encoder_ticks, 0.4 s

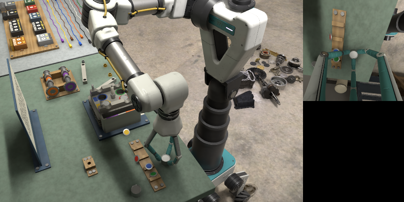R joints 103 4 -104 93 -81 76 117, 406 150 25, 0 0 -100, -87 50 0, 27, tips 0 -19 199, 17 10 200, -17 10 200. Torso joints 331. Camera 760 571 777, -42 -60 -68, -82 57 0
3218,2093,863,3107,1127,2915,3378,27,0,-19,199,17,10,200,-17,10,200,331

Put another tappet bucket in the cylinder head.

3249,2115,888,3125,1155,2942,3373,10,0,-6,195,-1,-1,193,-1,0,193,331
